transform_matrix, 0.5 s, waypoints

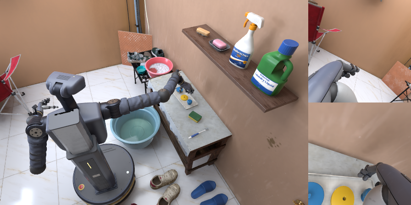R 287 -853 684, 0 0 -100, -35 -94 0, 82, tips 15 -2 124, 24 95 126, 6 95 125, -10 40 67, -21 39 60. L 435 233 768, 51 -76 -40, -84 -53 -7, 96, tips 15 12 123, 21 -106 124, 4 -106 125, -13 -107 122, -28 -104 102. Base. Camera -701 -243 1847, 62 -20 -76, -31 -95 -1
right matrix: 0.935 -0.354 0.001 0.287 -0.354 -0.935 0.002 -0.853 0.000 -0.002 -1.000 0.684; gripper: 0.082; thumb: 0.015 -0.002 0.124; index: 0.024 0.095 0.126; middle: 0.006 0.095 0.125; ring: -0.010 0.040 0.067; little: -0.021 0.039 0.060
left matrix: 0.164 -0.843 0.512 0.435 -0.372 -0.533 -0.760 0.233 0.913 -0.066 -0.402 0.768; gripper: 0.096; thumb: 0.015 0.012 0.123; index: 0.021 -0.106 0.124; middle: 0.004 -0.106 0.125; ring: -0.013 -0.107 0.122; little: -0.028 -0.104 0.102
base: 0.000 0.000 0.000

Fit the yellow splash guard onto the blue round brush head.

right matrix: 0.935 -0.355 0.001 0.291 -0.355 -0.935 0.001 -0.852 0.001 -0.001 -1.000 0.618; index: 0.024 0.096 0.125; middle: 0.006 0.096 0.125
left matrix: 0.164 -0.843 0.512 0.435 -0.372 -0.533 -0.760 0.233 0.914 -0.066 -0.401 0.768
